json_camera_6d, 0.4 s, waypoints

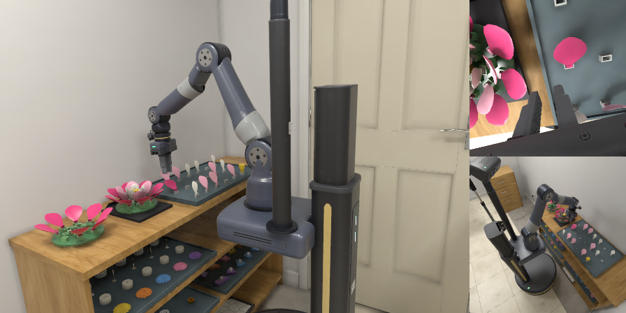R -275 55 1329, 10 98 19, 45 -21 87, 20. Base. Camera 468, -4 -97 -22
{"arm": {"position": [-0.275, 0.055, 1.329], "rotation": [-0.888, -0.002, 0.460, 0.450, -0.211, 0.868], "gripper": 0.020}, "base": [0.000, 0.000, 0.000]}

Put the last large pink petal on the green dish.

{"arm": {"position": [-0.248, 0.059, 1.364], "rotation": [-0.829, -0.024, 0.559, 0.551, -0.208, 0.808], "gripper": 0.020}, "base": [0.000, 0.000, 0.000]}
